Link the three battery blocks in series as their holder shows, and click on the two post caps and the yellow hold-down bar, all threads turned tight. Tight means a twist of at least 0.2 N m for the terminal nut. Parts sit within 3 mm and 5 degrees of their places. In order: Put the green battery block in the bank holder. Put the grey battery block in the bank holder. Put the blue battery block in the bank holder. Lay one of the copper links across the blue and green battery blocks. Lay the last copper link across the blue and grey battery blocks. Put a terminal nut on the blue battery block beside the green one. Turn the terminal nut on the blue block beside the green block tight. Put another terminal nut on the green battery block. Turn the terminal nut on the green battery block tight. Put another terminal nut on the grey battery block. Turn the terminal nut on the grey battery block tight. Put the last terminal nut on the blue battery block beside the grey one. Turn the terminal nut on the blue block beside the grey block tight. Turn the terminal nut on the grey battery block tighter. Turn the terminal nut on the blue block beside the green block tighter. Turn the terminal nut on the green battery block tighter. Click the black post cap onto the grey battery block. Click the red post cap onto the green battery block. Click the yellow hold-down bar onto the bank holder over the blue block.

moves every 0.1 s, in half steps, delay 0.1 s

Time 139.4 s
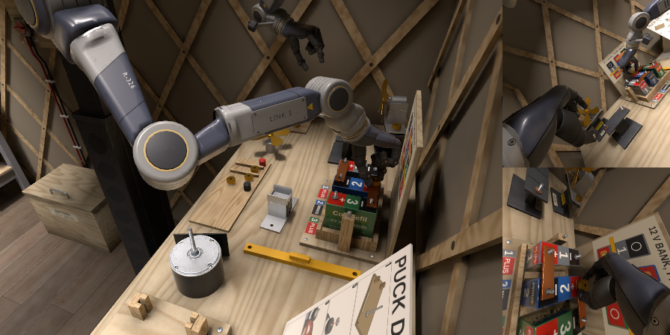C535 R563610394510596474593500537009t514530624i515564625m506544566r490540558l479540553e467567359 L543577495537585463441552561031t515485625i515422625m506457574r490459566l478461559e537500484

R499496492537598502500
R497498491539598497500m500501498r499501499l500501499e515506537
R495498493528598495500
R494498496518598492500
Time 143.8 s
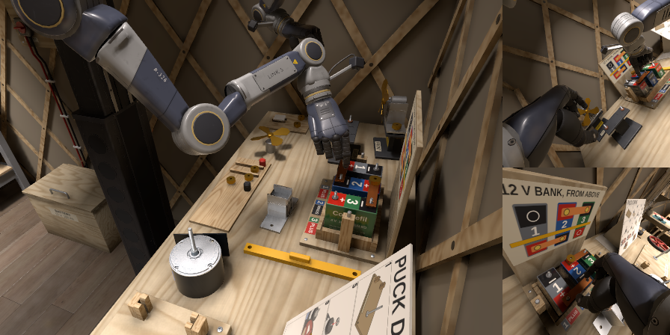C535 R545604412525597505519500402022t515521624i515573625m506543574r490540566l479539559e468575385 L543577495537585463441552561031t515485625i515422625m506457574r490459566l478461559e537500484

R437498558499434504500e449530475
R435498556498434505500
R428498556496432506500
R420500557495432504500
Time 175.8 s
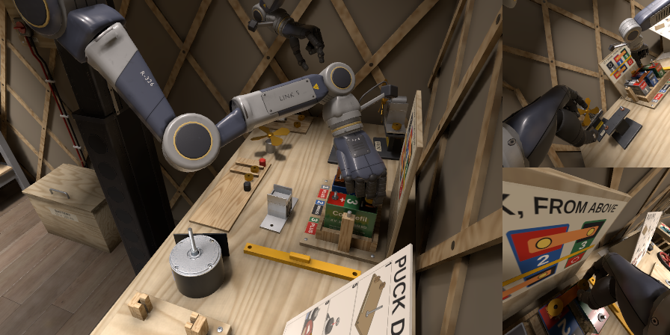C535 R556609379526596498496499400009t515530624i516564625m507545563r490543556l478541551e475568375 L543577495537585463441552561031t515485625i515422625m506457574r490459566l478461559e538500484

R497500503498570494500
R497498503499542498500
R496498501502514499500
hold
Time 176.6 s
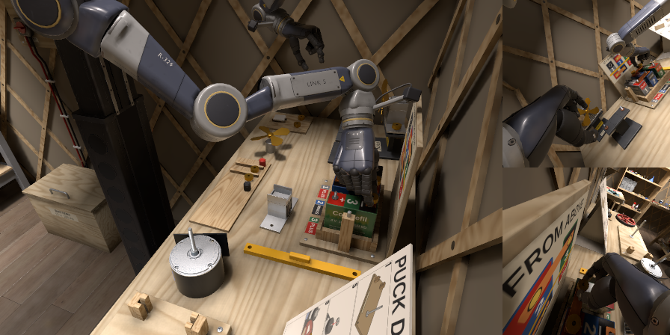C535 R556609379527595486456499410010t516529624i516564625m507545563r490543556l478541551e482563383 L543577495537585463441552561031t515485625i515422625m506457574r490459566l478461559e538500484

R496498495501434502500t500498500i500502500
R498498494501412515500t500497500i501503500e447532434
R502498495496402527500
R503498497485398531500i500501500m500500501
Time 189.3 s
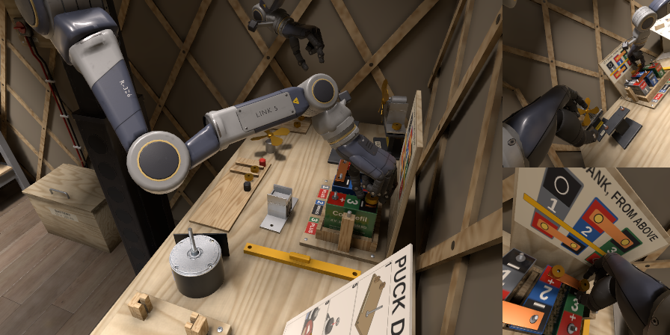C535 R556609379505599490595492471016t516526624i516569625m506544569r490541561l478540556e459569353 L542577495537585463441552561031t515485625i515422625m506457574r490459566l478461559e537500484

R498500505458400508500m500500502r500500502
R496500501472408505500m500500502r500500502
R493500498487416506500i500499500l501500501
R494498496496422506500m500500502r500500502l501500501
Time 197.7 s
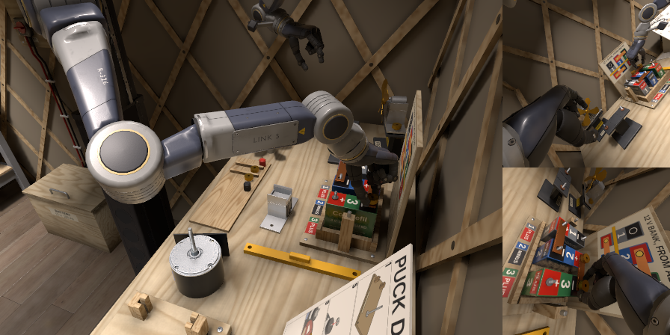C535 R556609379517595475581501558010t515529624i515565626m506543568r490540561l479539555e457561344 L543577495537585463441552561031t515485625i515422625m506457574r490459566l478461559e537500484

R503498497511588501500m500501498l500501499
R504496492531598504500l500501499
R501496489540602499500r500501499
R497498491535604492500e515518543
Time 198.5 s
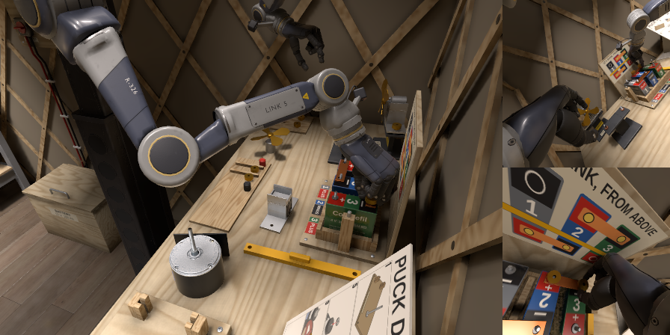C535 R557609378503600502564500424010t515530624i515565626m506544565r490542558l479541553e467570365 L543577495537585463441552561031t515485625i515422625m506457574r490459566l478461559e538500484

R490500501512604466500t503509498i501490497l500501498e528498550
R493500505507602464500t505511498i502489497m500501499e535490553
R496500506502592474500r499501499e547478558
R499500504500578487500t506512497
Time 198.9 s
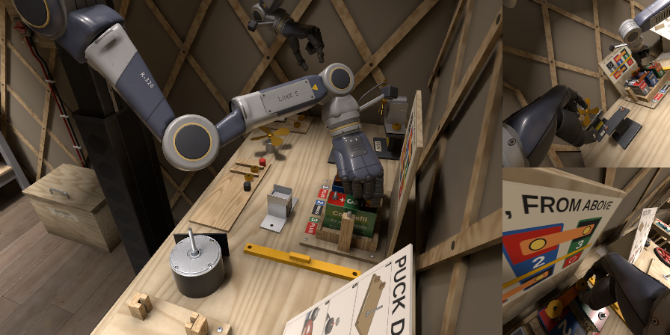C535 R556610379528596497492499400009t513530624i516563625m507545563r490543557l478542551e474569377 L542577495537585463441552561031t515485625i515422625m506457574r490459566l478461559e537500484

R503498503501552496500i501489497
R504498501500522500500
hold
Rt509510498
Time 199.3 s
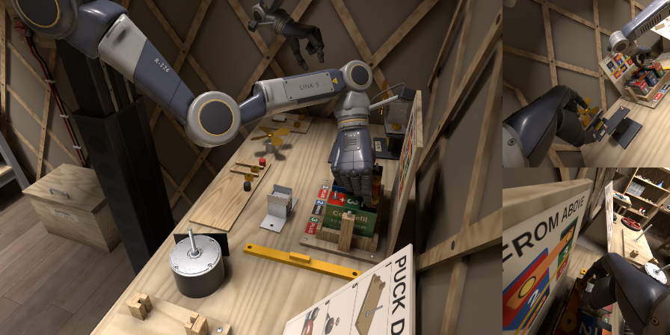C535 R556610379527595487461498408008t511532623i516563625m507545563r490543556l478542551e480565382 L543577495537585463441552561031t515485625i515422625m506457574r490459566l478461559e537500484

R503498497501500497500
R504498499501506497500
R506498500501516497500
R508498497502518499500
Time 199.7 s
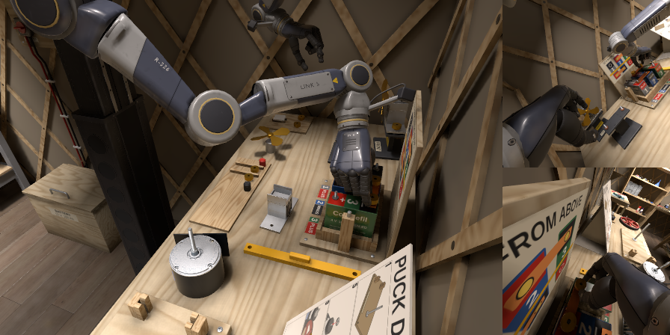C535 R555610379527595486457499410007t513532624i515562625m507545563r490543556l478542551e481563384 L542577495537585463441552561031t515485625i515422625m506457574r490459566l478461559e537500484

hold
hold
Rt509510497
Rt509509497i501491497
Rt504504499i500495499
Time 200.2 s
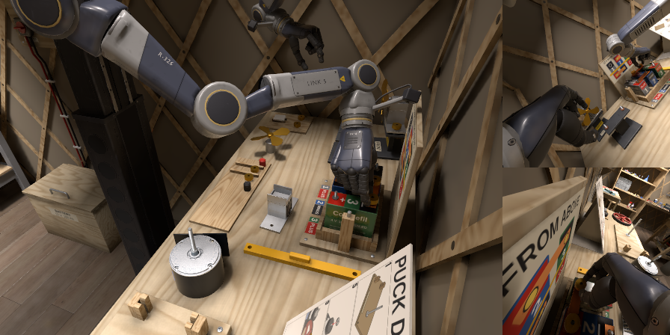C535 R555610379526595484451499413007t512532623i515562625m507545563r490543556l478542551e483562385 L542577495537585463441552561031t515485625i515422625m506457574r490459566l478461559e537500484

Rt500500501i500501500
Rt500498500i500502500
Rt501497500i500502500
Rt501497500i500503500
Rt502493500i500507500m500499503r500498502l500499502
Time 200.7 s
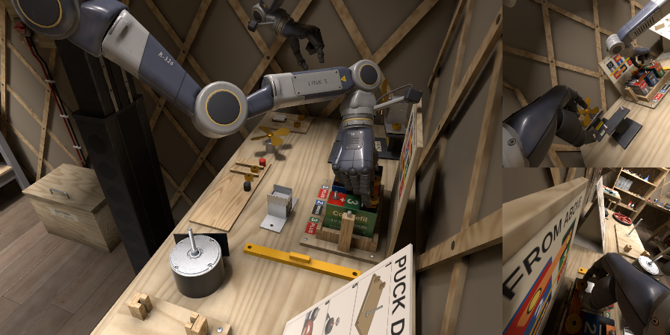C535 R556610379526595484451499413012t511528624i515566625m507545563r490543556l478542551e483562385 L543577495537585463441552561031t515485625i515422625m506457574r490459566l478461559e538500484

Rt503493501i500507500r500499503l500499503
Ri500504500m500500506r500498507l501498506
Rm500500506r500500504l501499504
Rt501499500m500500506r500500504l500500503
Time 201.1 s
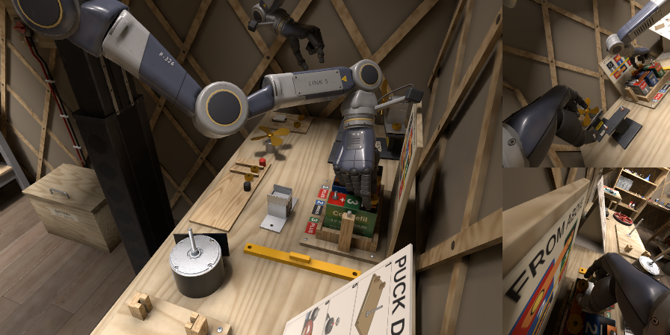C535 R556609379527595485452499412022t514522625i515572625m507545568r490541561l478540556e483562385 L543577495537585463441552561031t515485625i515422625m506457574r490459566l478461559e538500484

Rt501500500m500499505r500500502l500500502
Rm500500502r500500502
R493486505500496500500m500500502r500500502
R485468512500490500500l501500501
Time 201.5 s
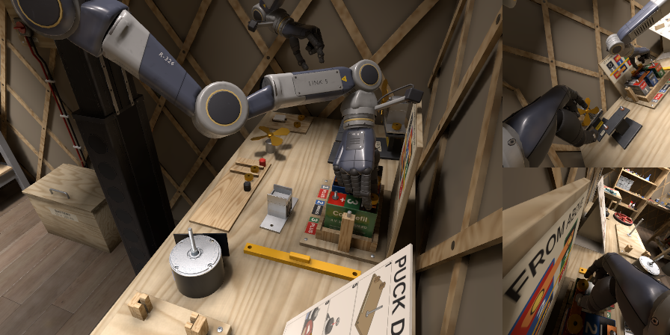C535 R556609379527595485452499412022t515521625i515572625m507544573r490541564l478540558e482562385 L543577495537585463441552561031t515485625i515422625m506457574r490459566l478461559e538500484

R463470528501472504500r500499501
R438484547503450508500
R420496563502438512500r500499501l500499501e436554467
R418498569502434512500e437544471
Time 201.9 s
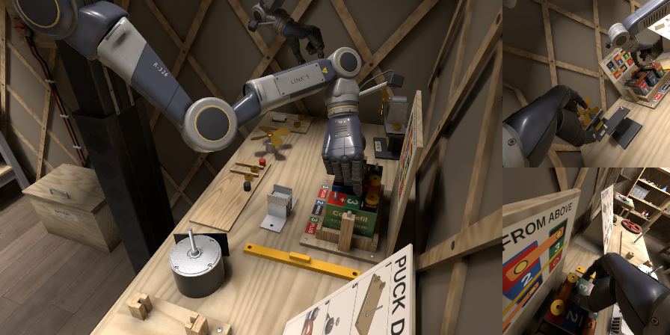C535 R547604388526596493478499402022t515521625i515572625m507544574r490541566l479540559e472572379 L543577495536585463441552561031t515485625i515422625m506457574r490459566l478461559e537500484

R419500570500434513500e440538478
R420500570498434511500e444532485
R420500570498434511500e447528489
R420500570498434511500e451522492
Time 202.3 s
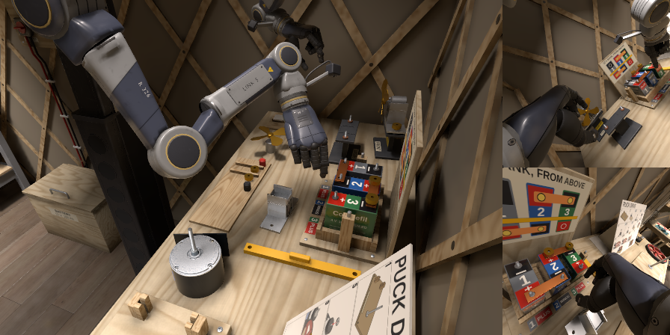C535 R529604404517598504529499404022t515521625i515572625m507544574r490540566l478539560e459579375 L543577495536585463441552561031t515485625i515422625m506457574r490459566l478461559e537500484

R420500570495434510500e456518494
R420500570493434511500e462514494
R421500572493434509500e469512496
R421500572492436507500e477508495
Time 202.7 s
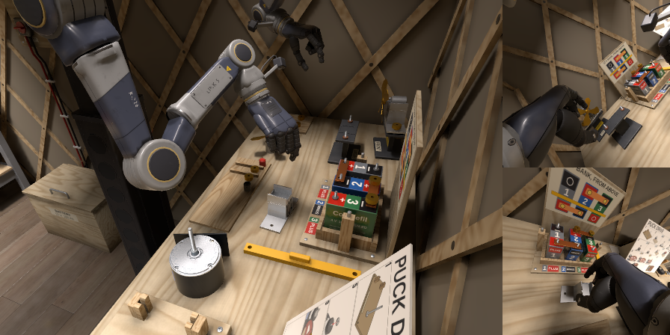C535 R511605420506600506572499431022t515521625i515572625m507544574r490540566l478539560e450583374 L543577495537585463441552561031t515485625i515422625m506457574r490459566l478461559e537500484

R422514569492436507500e480504492
R425536566491440505500e482502485
R441564550493454505500e485498480
R467590528497474503500e491494474
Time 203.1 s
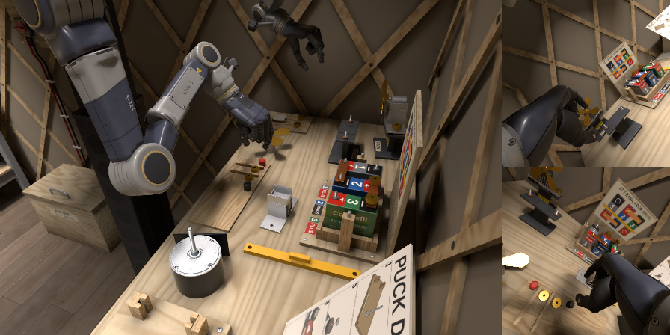C535 R495610436501600500596499471022t515521625i515572625m507544574r490540566l478539560e446583371 L543577495537585463441552561031t515485625i515422625m506457574r490459566l478461559e537500484

R486590509501488502500
R494568500500496500500
R497540499
hold
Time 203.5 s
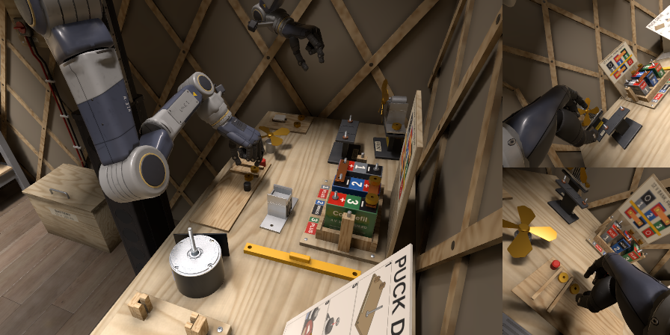C535 R492627438500600499598500480022t515521625i515572625m507544574r490540566l478539560e445582368 L543577495537585463441552561031t515485625i515422625m506457574r490459566l478461559e537500484

hold
hold
hold
hold
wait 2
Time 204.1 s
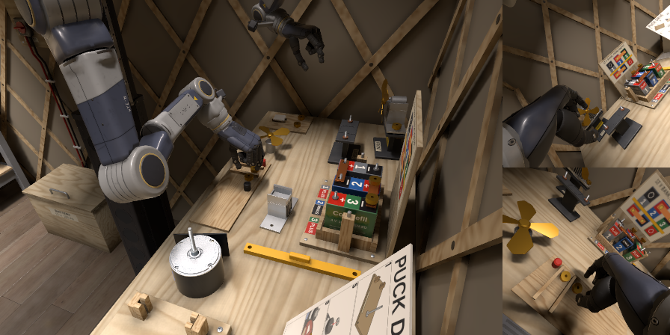C535 R492628438500600499598500479022t515521625i515572625m507544574r490540566l478539560e445582368 L543577495537585463441552561031t515485625i515422625m506457574r490459566l478461559e537500484

R499514496
R498530494502500499500
R498536494
R499532496
R497518499
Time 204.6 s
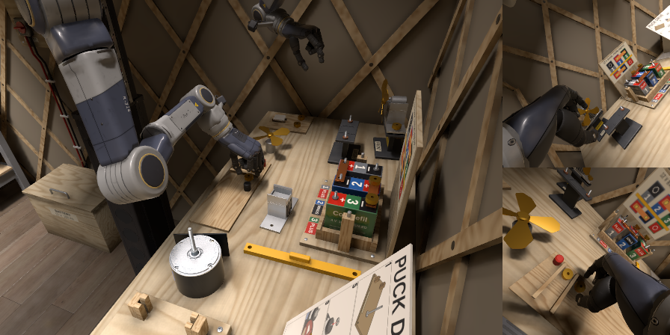C535 R492634437500600500598500480022t515521625i515572625m507544574r490540566l478539560e445582366 L543577495537585463441552561031t515485625i515422625m506457574r490459566l478461559e537500484

hold
hold
hold
Rt500506500i500495500
hold
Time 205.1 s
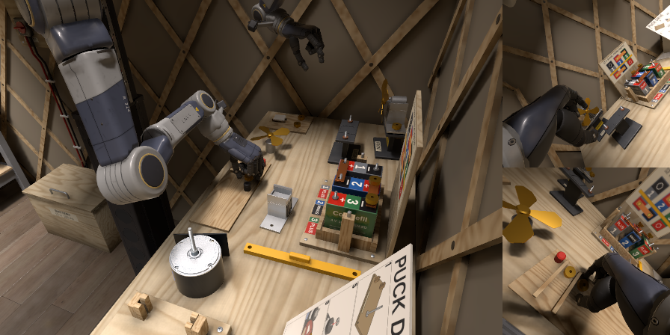C535 R492636437500600500598500479022t515521625i515572625m507544574r490540566l478539560e445582366 L543577495537585463441552561031t515485625i515422625m506457574r490459566l478461559e537500484

Rt500505500i500495500
Rt500505500i500495500
Rt500505500i500495500
Rt500505500i500495500
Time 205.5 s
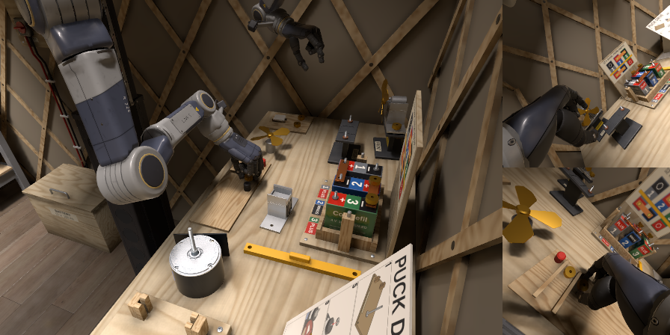C535 R492636437500600500598500479012t515528625i515566626m507544574r490540566l478539560e445582366 L543577495537585463441552561031t515485625i515422625m506457574r490459566l478461559e537500484

Rt501505498i501495498m500500499
Rt501513496i502487496m500500497r500500497l501501498
Rt502521492i503479492
Rt502522492i503479492m500500497r500500497l501501497
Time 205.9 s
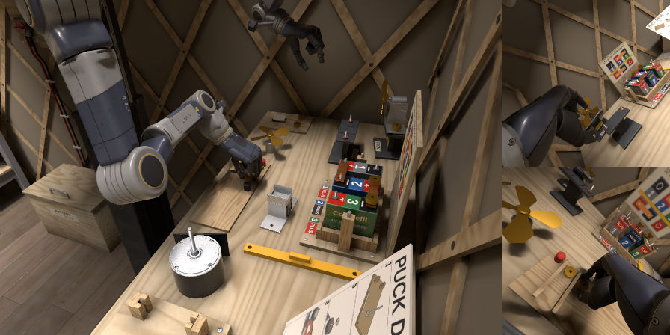C535 R492636437500600500598500479009t515530624i515564625m507544573r490540565l479539559e445582366 L543577495537585463441552561031t515485625i515422625m506457574r490459566l478461559e537500484

Rt502522492i504478492m500500497r500500497
Rt501514496i503485495m500500497r500500497l501500498
Rt500508498i501490498m500500497r500500497l500500498
Rm500500497r500500497l500500498
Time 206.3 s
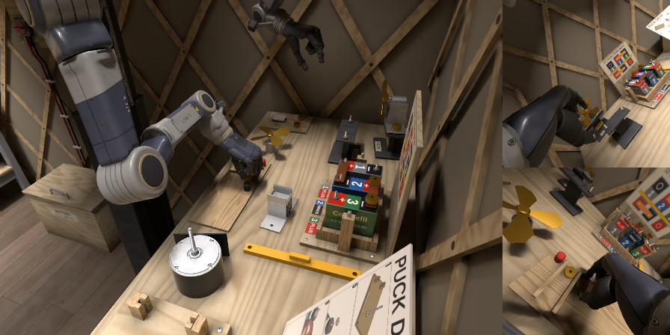C535 R492636437500600500598500479009t515530624i516564625m507544569r490540561l479540556e445582366 L543577495537585463441552561031t515485625i515422625m506457574r490459566l478461559e537500484

Rt501509498m500500497l500500498
R501488497500498500500i502490497m500500497r500501497l500501498
R509468495500496500500
R533454486500486500500m500500497l500501498
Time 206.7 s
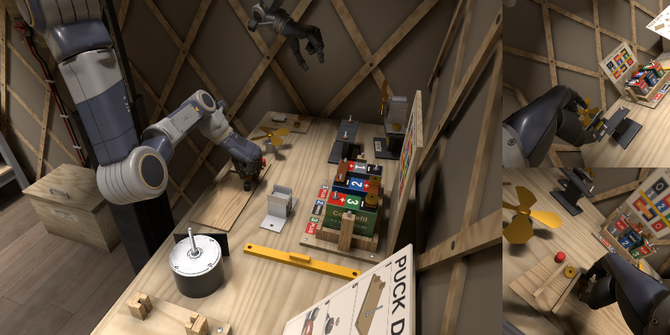C535 R493634437500600500598500481010t515529624i515564625m507544565r490541558l478540553e446581366 L543577495537585463441552561031t515485625i515422625m506457574r490459566l478461559e537500484

R566452475500468500500
R588452466500458500500t501511497m500501498r500501499l500501499e552446437
R597452462499456498500t501512497i501490497l500501499e558434436
R598452464499454498500t501514496i501488496r500501499e558428440
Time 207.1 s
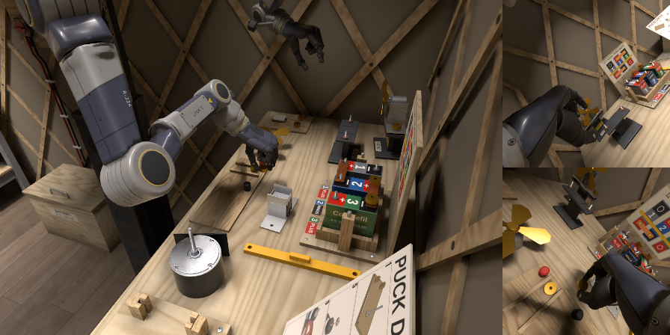C535 R509624431500600499600500505010t515529624i516564625m507545562r490542557l478542551e456571354 L543577495537585463441552561031t515485625i515422625m506457574r490459566l478461559e537500484

R598454464499454498500t501517495i502485495r500501499e556420447
R596454465501454497500t502519494i503483494e556410453
R596454465502454499500t502521493i503481493
R596454465500454500500t502522492i503479492
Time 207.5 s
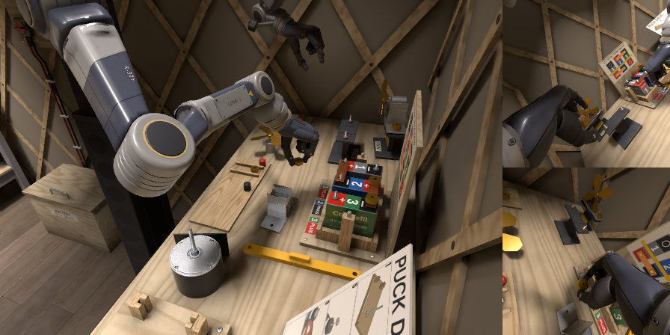C535 R531614423501600499592499540009t515530624i515563625m507545562r490542556l478542551e469551344 L543577495537585463441552561031t515485625i515422625m506457574r490459566l478461559e537500484

R592454466501456497500
R579464471501464497500i504479492
R556482479501474497500
R530496488502484499500
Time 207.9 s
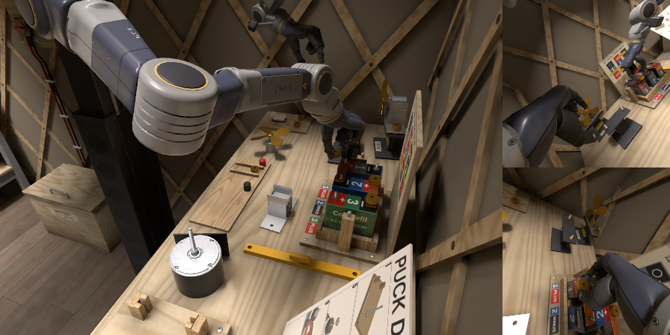C535 R550605416502600500576499565009t515531624i515563625m507545562r490543556l478542551e477538344 L543577495537585463441552561031t515485625i515422625m506457574r490459566l478461559e537500484

R507500495
Rt502519494i502481493
R496500499499500498500t502512497i501488496r499501500
Rt502509498i501491498
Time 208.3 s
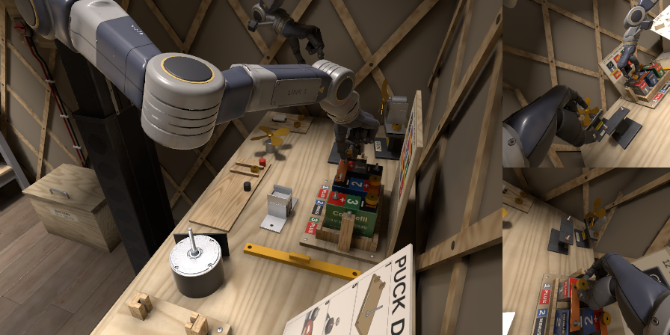C535 R553605415502600500573498568009t515531624i515564625m507545562r490543556l478542551e477539344 L543577495537585463441552561031t515485625i515422625m506457574r490459566l478461559e537500484

hold
Rt501510497
Ri501490497
R494500500
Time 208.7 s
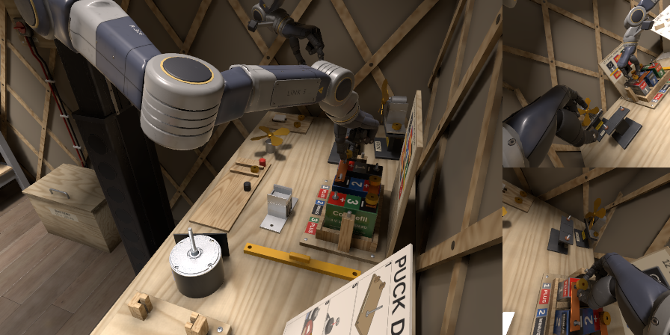C535 R553605415503600500573498568010t516530624i515564626m507545562r489543556l478542551e477539344 L543577495537585463441552561031t515485625i515422625m506457574r490459566l478461559e537500484

hold
hold
hold
R500502500503500501500
R501504502
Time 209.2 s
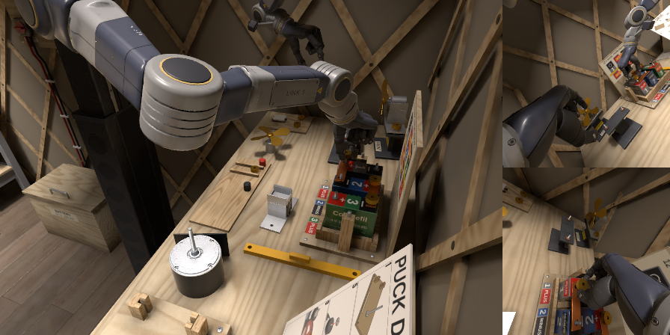C535 R553606415503600500573498568010t515530624i515564625m507545562r489543556l478542551e477539344 L543577495537585463441552561031t515485625i515422625m506457574r490459566l478461559e537500484

R499508503503498501500e501502504
R496508501
hold
R497500499
